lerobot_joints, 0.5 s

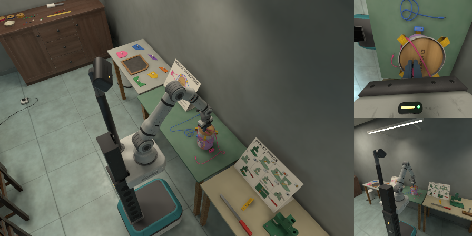R joints 1 33 114 -1 33 -99, 546 -10 206, 1 -1 -100, 99 15 1, 3. Torso joints 611. Base. Camera -224 -936 1718, 33 57 -76, 86 -52 -2
{"j1.pos": 1.0, "j2.pos": 32.8, "j3.pos": 113.7, "j4.pos": -0.6, "j5.pos": 32.9, "j6.pos": -99.1, "grip.pos": 3, "t1.pos": 610.6, "forward.pos": 0.0, "left.pos": 0.0, "turn_left.pos": 0.0}

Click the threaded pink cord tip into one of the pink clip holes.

{"j1.pos": 1.0, "j2.pos": 33.2, "j3.pos": 114.0, "j4.pos": 0.2, "j5.pos": 32.2, "j6.pos": -101.0, "grip.pos": 13, "t1.pos": 610.6, "forward.pos": 0.0, "left.pos": 0.0, "turn_left.pos": 0.0}
